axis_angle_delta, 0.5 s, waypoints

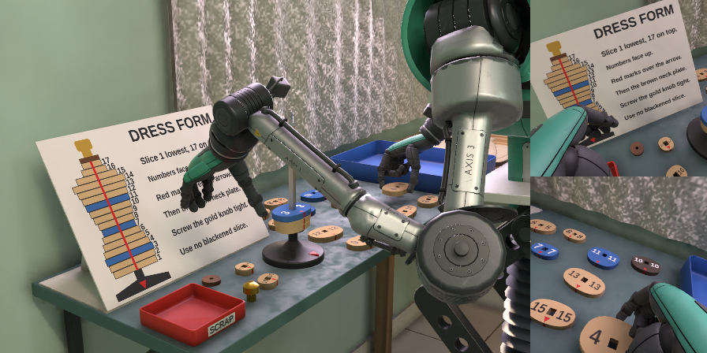R 419 -327 38, -3 40 -92, 100 4 -1, 38, tips 15 8 124, 15 78 126, 6 43 74, -10 41 66, -21 39 60. L 372 312 173, 1 -39 -92, -100 -1 0, 96, tips 15 12 123, 21 -106 124, 4 -106 125, -13 -107 122, -28 -104 102. Camera -295 1054 496, 60 -75 -27, -78 -62 -2

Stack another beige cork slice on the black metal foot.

right position: 0.0 10.5 6.3; rotation: -0.46 -0.88 -0.13 2.9; gripper: 2.1; thumb: 0.1 1.4 -0.1; index: 0.2 -1.4 -0.2; middle: 0.0 0.0 -0.5; ring: 0.0 0.0 -0.5; little: 0.1 0.1 -0.5
left position: 0.0 0.0 0.0
